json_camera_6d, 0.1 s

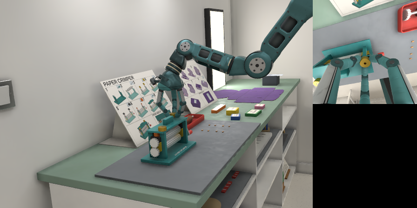R 63 35 1253, 8 98 19, 95 -13 27, 25, tips 0 -20 153, 19 11 152, -17 10 152. Base. Camera 1277, -7 -98 -19
{"arm": {"position": [0.063, 0.035, 1.253], "rotation": [-0.286, -0.156, 0.945, 0.955, -0.132, 0.267], "gripper": 0.025, "thumb": [0.000, -0.020, 0.153], "index": [0.019, 0.011, 0.152], "middle": [-0.017, 0.010, 0.152]}, "base": [0.000, 0.000, 0.000]}

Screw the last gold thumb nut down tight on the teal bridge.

{"arm": {"position": [0.063, 0.034, 1.253], "rotation": [0.067, -0.197, 0.978, 0.995, -0.058, -0.080], "gripper": 0.026, "thumb": [0.000, -0.021, 0.152], "index": [0.020, 0.011, 0.151], "middle": [-0.020, 0.011, 0.152]}, "base": [0.000, 0.000, 0.000]}
